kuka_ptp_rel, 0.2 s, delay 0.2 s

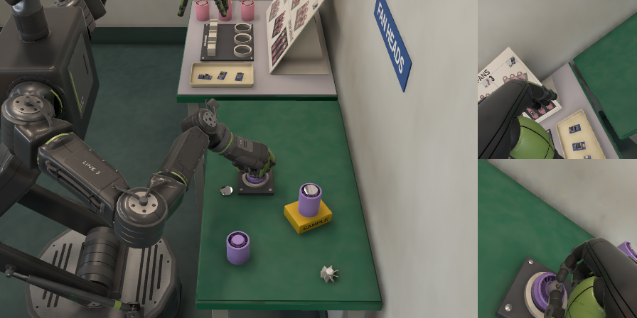R joints 74 42 -86 116 -149 77 -96, 515 -120 32, 15 6 -99, 99 -6 15, 4, tips 18 33 106, 18 59 108, 7 44 64, -10 41 57, -22 41 52. L joints 106 71 -66 128 87 -98 56, 382 269 272, 0 0 -100, -100 0 0, 96, tips 15 12 123, 21 -106 124, 4 -106 125, -13 -107 122, -28 -104 102. Torso joints 330. Camera 446 -1043 952, 2 73 -69, 100 -3 0

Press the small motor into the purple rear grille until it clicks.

R: PTP_REL {A1 0.76, A2 -1.35, A3 0.17, A4 -2.10, A5 3.54, A6 1.60, A7 -1.65}
R: GRIP(0.0)
R: SET_ring({ring_x -0.9, ring_y 1.4, ring_z -1.2})
L: PTP_REL {A1 0.04, A2 0.02, A3 0.03, A4 0.06, A5 0.05, A6 -0.04, A7 0.04}
